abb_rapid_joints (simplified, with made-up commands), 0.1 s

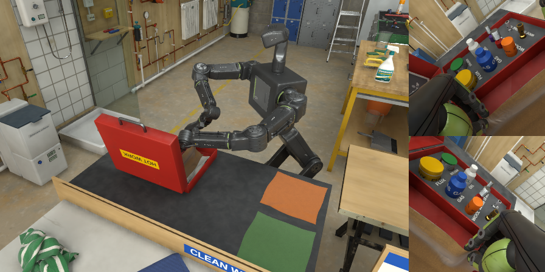R joints 95 6 -109 96 63 -92 132, 484 2 97, 3 4 -100, 79 -62 -1, 0, tips 14 38 123, 26 46 124, 2 47 124, -10 43 56, -22 42 51. L joints 84 33 -94 65 108 -49 -26, 613 135 100, -7 -5 -100, -62 79 1, 0, tips 16 -33 123, 24 -45 124, 5 -42 123, -10 -43 56, -22 -42 51. Torso joints 408. Base. Camera 819 1228 996, -26 -79 -56, -95 31 1
T_ROB_R: MoveAbsJ [95.2,5.6,-109.4,95.8,63.1,-92.4,132.4], v10, fine, tool0;
T_ROB_R: g_MoveTo 0.0;
T_ROB_R: Set_thumb [14.5,37.9,123.5];
T_ROB_R: Set_index [25.9,46.5,124.5];
T_ROB_R: Set_middle [2.3,47.3,124.0];
T_ROB_R: Set_ring [-10.5,42.9,55.8];
T_ROB_R: Set_little [-22.1,41.9,50.8];
T_ROB_L: MoveAbsJ [84.4,32.8,-93.8,65.4,108.2,-49.3,-26.1], v10, fine, tool0;
T_ROB_L: g_MoveTo 0.0;
T_ROB_L: Set_thumb [16.3,-32.5,122.8];
T_ROB_L: Set_index [24.3,-44.7,123.7];
T_ROB_L: Set_middle [5.4,-41.9,122.9];
T_ROB_L: Set_ring [-10.5,-43.0,55.7];
T_ROB_L: Set_little [-22.2,-42.0,50.8];
Set_torso [407.9];
Set_base [0.0,0.0,0.0];

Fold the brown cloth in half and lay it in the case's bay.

T_ROB_R: MoveAbsJ [96.0,5.0,-108.3,96.4,64.3,-93.8,132.9], v80, fine, tool0;
T_ROB_R: g_MoveTo 0.3;
T_ROB_R: Set_thumb [17.8,58.7,114.9];
T_ROB_R: Set_index [20.0,37.1,120.0];
T_ROB_R: Set_middle [4.6,39.1,119.3];
T_ROB_R: Set_ring [-10.7,43.2,55.7];
T_ROB_R: Set_little [-21.6,41.9,50.7];
T_ROB_L: MoveAbsJ [85.3,34.8,-93.5,67.9,108.0,-50.1,-25.4], v100, fine, tool0;
T_ROB_L: Set_thumb [16.8,-49.5,116.7];
T_ROB_L: Set_index [20.2,-36.9,119.9];
T_ROB_L: Set_middle [4.8,-36.0,119.3];
T_ROB_L: Set_ring [-10.6,-43.2,55.3];
T_ROB_L: Set_little [-21.5,-41.2,51.1];
